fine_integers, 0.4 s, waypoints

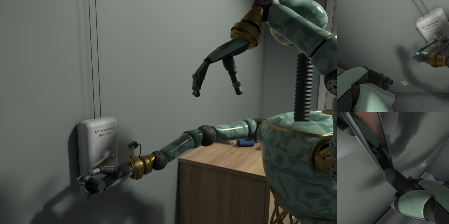R 684 16 1129, 78 36 52, 52 10 -85, 0, tips 16 65 85, 20 73 87, 4 72 94. L 383 122 1329, 0 0 -100, -100 0 0, 81, tips 13 10 103, 18 -89 104, 3 -89 105. Camera 597 642 1367, -19 -97 -15, -98 19 0
68410,1616,112854,-9549,5288,-11438,0,1645,6496,8530,2014,7289,8710,354,7212,9386,38333,12228,132882,-22203,22190,38,8060,1271,1029,10332,1783,-8898,10428,347,-8947,10526

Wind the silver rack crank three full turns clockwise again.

67041,-151,121854,-6708,4823,-11321,19,1621,6897,8100,1890,6780,8787,396,7044,9353,38246,12383,132816,-22330,22111,57,8060,1268,1027,10333,1784,-8897,10428,347,-8946,10527
